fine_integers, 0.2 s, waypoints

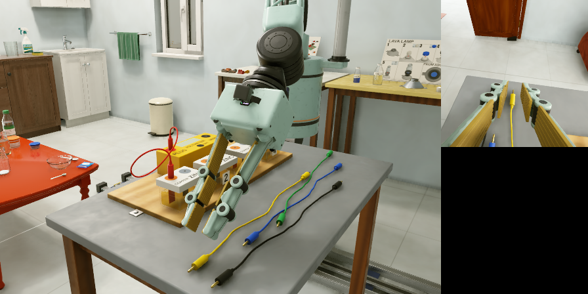R 1155 413 82, 71 0 -70, -1 -100 0, 30. Camera 1572 746 388, -77 -55 -32, -59 81 0
115539,41257,8240,-28993,88,-12088,3004

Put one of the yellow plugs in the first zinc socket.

115494,41223,7592,-28994,88,-12087,3002
